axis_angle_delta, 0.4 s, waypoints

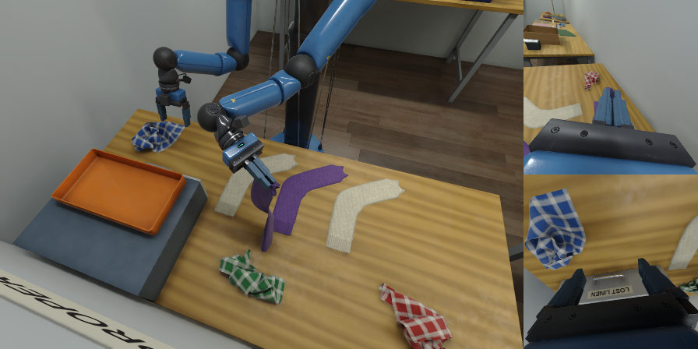R 452 -377 174, 31 0 -95, 0 100 0, 94. L 703 90 347, 47 84 -28, 87 -49 0, 6. Base. Camera 1004 201 885, -50 -21 -84, -33 94 -4

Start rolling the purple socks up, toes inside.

right position: 0.0 0.0 0.0
left position: -2.6 1.5 -2.5; gripper: 0.2
base: 0.0 0.0 0.0
